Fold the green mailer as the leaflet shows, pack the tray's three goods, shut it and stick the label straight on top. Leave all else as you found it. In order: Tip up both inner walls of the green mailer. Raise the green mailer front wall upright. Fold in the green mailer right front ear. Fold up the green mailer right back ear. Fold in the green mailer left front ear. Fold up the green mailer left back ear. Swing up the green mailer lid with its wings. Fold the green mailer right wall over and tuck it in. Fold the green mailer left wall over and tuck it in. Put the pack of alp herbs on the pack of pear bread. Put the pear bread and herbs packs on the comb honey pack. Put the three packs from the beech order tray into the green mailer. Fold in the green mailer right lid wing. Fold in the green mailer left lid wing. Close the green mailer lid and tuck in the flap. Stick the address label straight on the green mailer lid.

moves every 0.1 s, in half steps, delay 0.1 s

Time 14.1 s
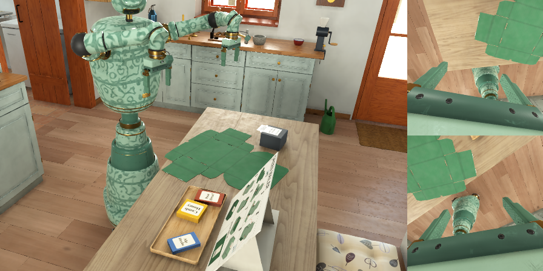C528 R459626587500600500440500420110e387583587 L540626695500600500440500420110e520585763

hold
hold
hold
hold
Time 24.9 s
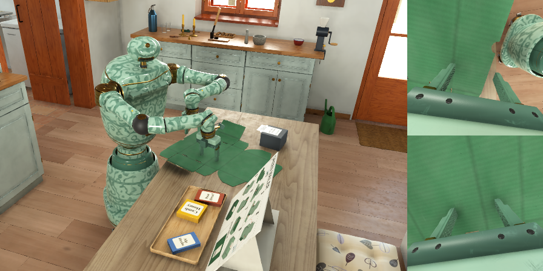C528 R516722611508599511580500440080e440671594 L495719661506600497420507560080e534664722

hold
L503500499
hold
L503500497
L503500497
L503500497
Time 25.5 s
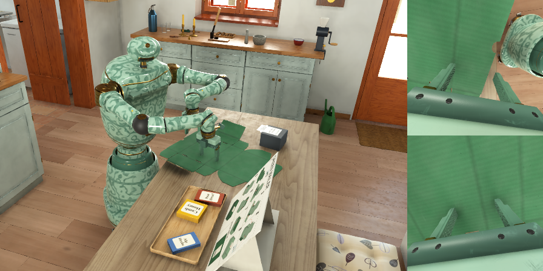C528 R516722611508599511580500440080e441671594 L496719661506600497420506560080e534664722

hold
hold
L506508496
L509516493
L510514491
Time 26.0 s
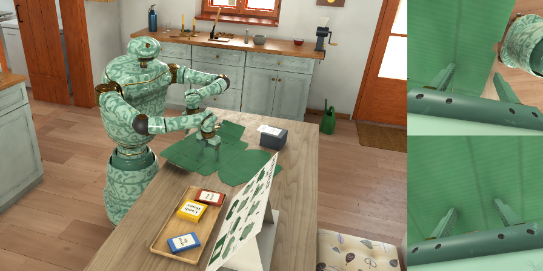C528 R516722611508599511580500440080e441671594 L496719661506600497420507560080e534665722

L510504491
L510502491
L509502493
L509500493
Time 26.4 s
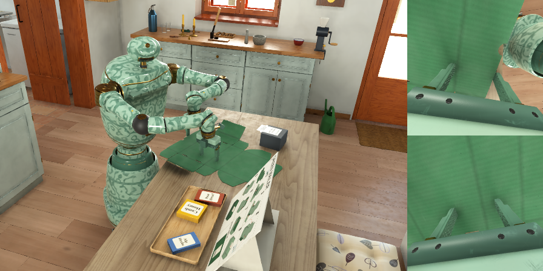C528 R516722611508599511580500440080e441671594 L498721660505600497420506560081e533666722

L509500493
L509498493
R498528504 L509494493
L510488491
